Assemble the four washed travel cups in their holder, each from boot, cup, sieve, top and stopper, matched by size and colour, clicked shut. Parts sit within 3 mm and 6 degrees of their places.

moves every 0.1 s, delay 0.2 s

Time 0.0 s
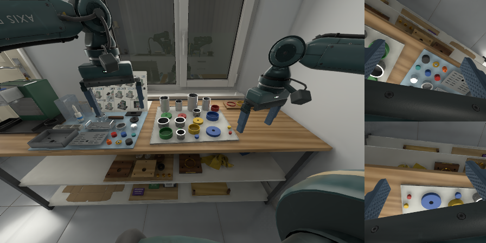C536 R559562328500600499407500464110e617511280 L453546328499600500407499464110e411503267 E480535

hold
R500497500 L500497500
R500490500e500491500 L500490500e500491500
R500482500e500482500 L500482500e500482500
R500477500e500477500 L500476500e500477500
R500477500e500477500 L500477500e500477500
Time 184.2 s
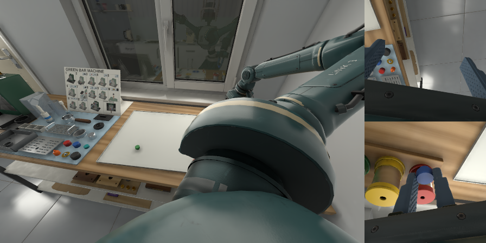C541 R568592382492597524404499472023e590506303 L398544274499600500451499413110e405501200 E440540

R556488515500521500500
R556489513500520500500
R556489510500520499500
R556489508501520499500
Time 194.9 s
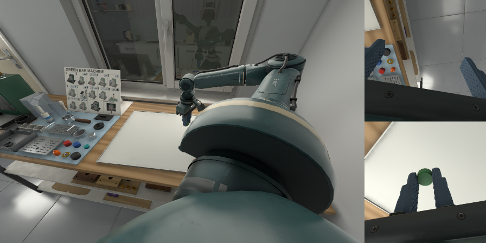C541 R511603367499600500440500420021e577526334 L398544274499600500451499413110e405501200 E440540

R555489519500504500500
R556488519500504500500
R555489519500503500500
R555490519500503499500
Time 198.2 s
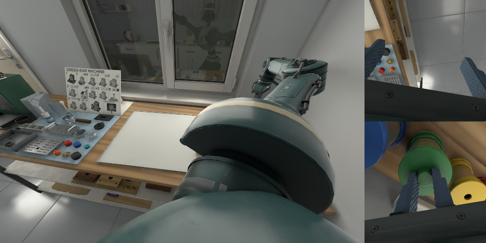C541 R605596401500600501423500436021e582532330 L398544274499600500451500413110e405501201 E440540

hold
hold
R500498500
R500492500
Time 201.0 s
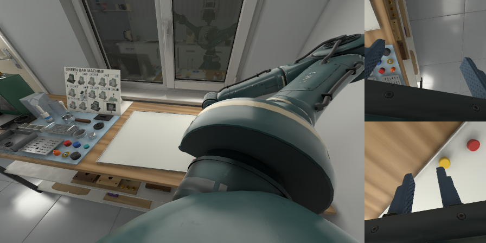C541 R524613339500600500432500427033e585519321 L398544274499600500451499413110e405501200 E440540

hold
hold
hold
R500500501500492502500
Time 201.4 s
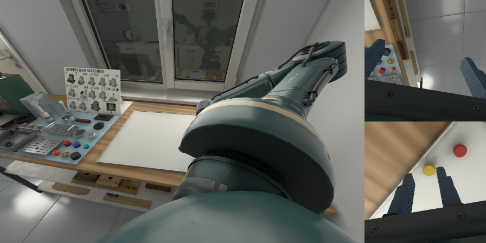C541 R520618336500600500432500427033e582521327 L398544274499600500451499413110e405501200 E440540

R500500501500484503500
R501500501500480504500
R500500501500480504500
R500499501500480504500
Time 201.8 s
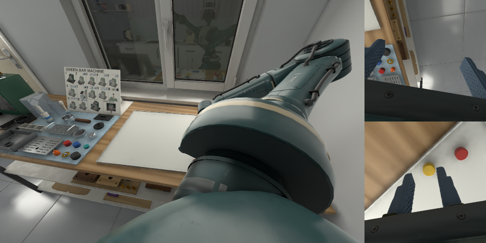C541 R520618337496600500446498416033e583520325 L398544274499600500451499413110e405501200 E440540

R500499501500480504500e502498495
R500500502500480504500
R500500501500480504500
R500500501500480503500
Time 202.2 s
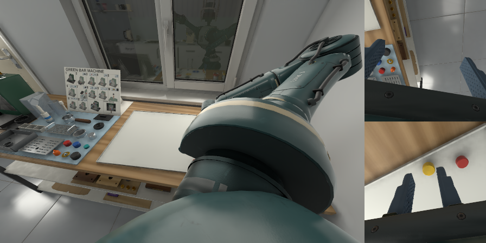C541 R520618337491600498473495404033e584518323 L398544274499600500451499413110e405501200 E440540

R500499500500480503500
R500500500500480504500e503500496
R501500501500481504500
R501500501500480504500
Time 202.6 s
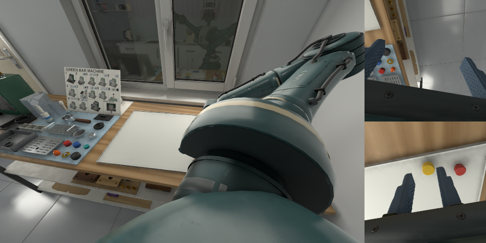C541 R520618337487599495498495400033e584517322 L398544274499600500451499413110e405501200 E440540

R500499500500480504500
R500499500500480504500
R500499501501480504500
R500500501501480504500
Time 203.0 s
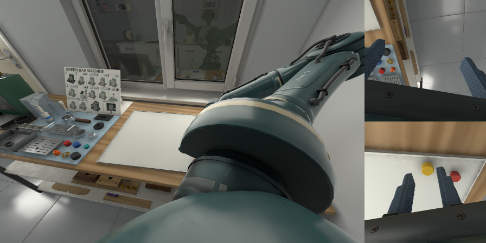C541 R520617338483598490530496405033e585517321 L398544274499600500451499413110e405501200 E440540

R500500500500480504500e503505499
R501500500500480504500
R501500500500481503500
R501500500500488502500
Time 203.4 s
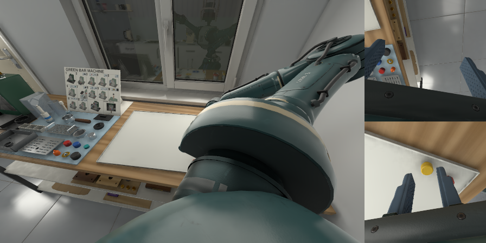C541 R521617338480597485556499417033e586519321 L398544274499600500451499413110e405501200 E440540

hold
hold
hold
R496507496
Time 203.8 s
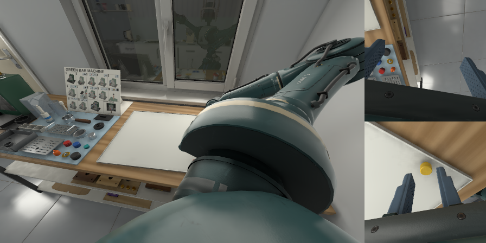C541 R521617338480597483564500423033e586519321 L398544274499600500451499413110e405501200 E440540

R492514493
R492518494
R496517497
R499512499
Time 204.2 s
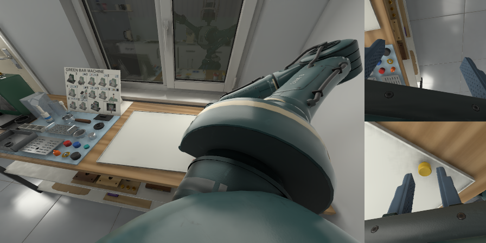C541 R519621336480597483564500423033e585520323 L398544274499600500451499413110e405501200 E440540

hold
hold
R500499500500500500476
hold
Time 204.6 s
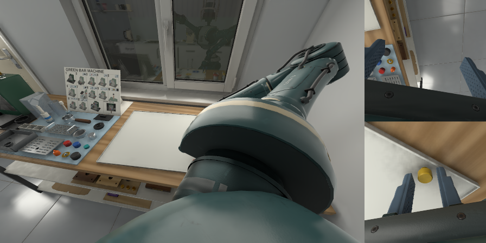C541 R518625336480597483564500423033e583522327 L398544274499600500451499413110e405501200 E440540

R500500500
hold
hold
hold
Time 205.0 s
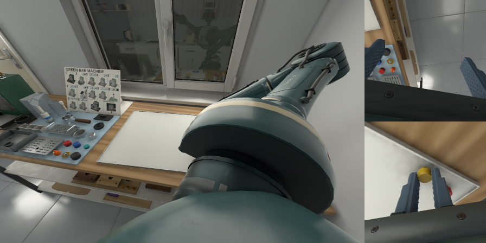C541 R518625336480597483564500423019e583522326 L398544274499600500451499413110e405501200 E440540

R501499500
R502491502500501500500
R504482505500502500500
R513473515500507500500e513491477
R524470526500511500500e517490470
R533473534500515500500e515492471
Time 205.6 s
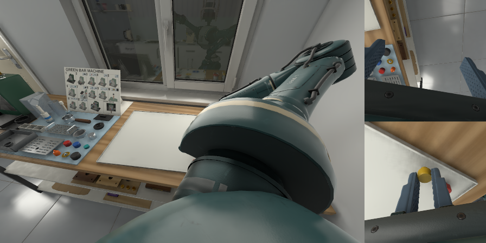C541 R520620337480597484562500422019e586519321 L398544274499600500451499413110e405501200 E440540

R537478538500517500500e510495478
R538482541500519500500e508497483
R538483541500519500500e505502490
R538483540500518500500e503503495
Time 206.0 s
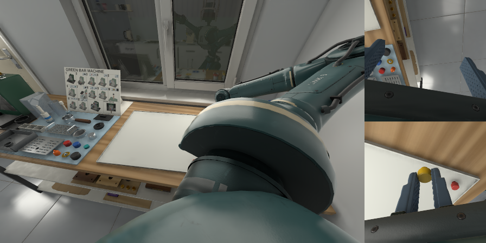C541 R533609352477597489544500410019e591517311 L398544274499600500451499413110e405501200 E440540

R538483541500518500500e502503498
R539483541500518500500e499502503
R538484541500518500500
R538484541501518500500
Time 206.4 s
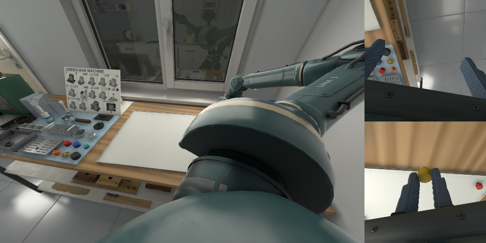C541 R548602369474596495518500402019e592518310 L398544274499600500451499413110e405501200 E440540

R538484540501518499500
R538483540500518499500
R538484540500518500500
R537487539500518500500
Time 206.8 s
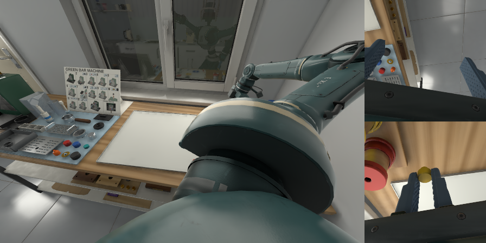C541 R562596384474596501496500400019e591519313 L398544274499600500451499413110e405501200 E440540

R535491536501517499500
R524500526501512499500
R513508515501506499500
R505508506
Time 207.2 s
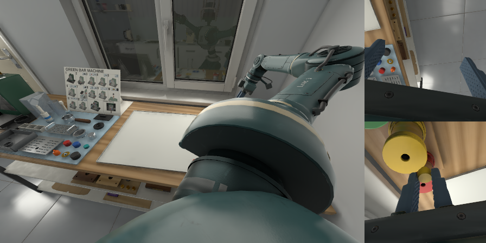C541 R579590402475597508469500405019e585525324 L398544274499600500451499413110e405501200 E440540

R502504502500501500500
hold
hold
R500504499
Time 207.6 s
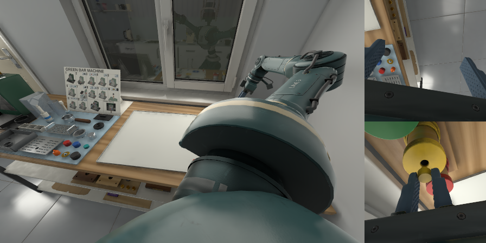C541 R581593404476597509466500406019e584526326 L398544274499600500451499413110e405501200 E440540

R500508499
R500510500
R499511500
R499510500
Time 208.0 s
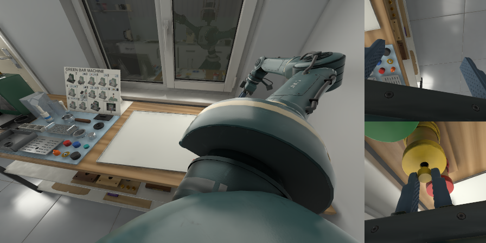C541 R581594404475597509465500406019e584527326 L398544274499600500451499413110e405501200 E440540

R499510500
R500510501
R500511500
R499512501
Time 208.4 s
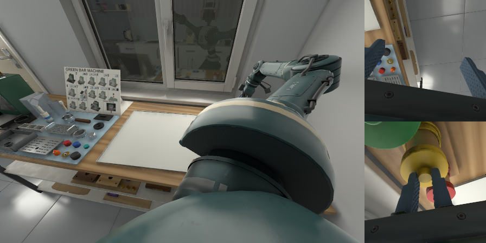C541 R581598404475596509465500406019e584528326 L398544274499600500451499413110e405501201 E440540

R500511501499499499500
hold
hold
R500505500
R501500500499500499511
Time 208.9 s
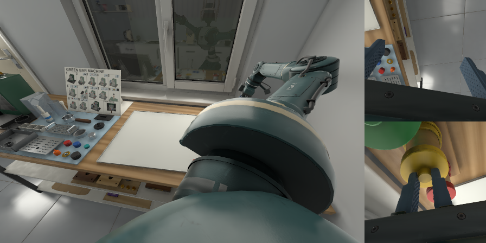C541 R581598405475596510465501406019e584529327 L398544274499600500451500413110e405501201 E440540

R501499500
hold
hold
R500498500
